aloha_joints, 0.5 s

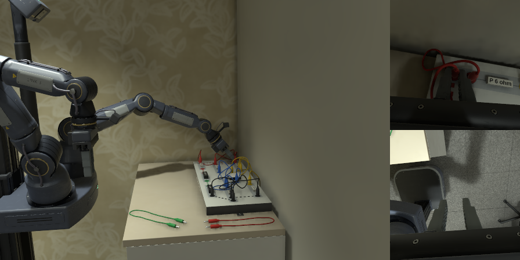R joints 0 -19 -21 116 -26 76 -15, 246 -390 1065, 0 0 -100, -1 -100 0, 25. L joints 17 68 3 41 -21 27 -4, 791 380 859, 64 6 -76, 10 -100 0, 11. Torso joints 513. Base. Camera 462 -1405 1371, 8 98 -20, 100 -9 -3
[0.294, 1.190, 0.052, 0.711, -0.371, 0.469, -0.061, 0.10, -0.001, -0.326, -0.368, 2.021, -0.453, 1.319, -0.257, 0.22, 0.513, 0.000, 0.000, 0.000]

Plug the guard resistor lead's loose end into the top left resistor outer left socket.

[0.293, 1.190, 0.047, 0.712, -0.374, 0.463, -0.060, 0.22, -0.001, -0.327, -0.368, 2.022, -0.453, 1.318, -0.258, 0.22, 0.513, 0.000, 0.000, 0.000]
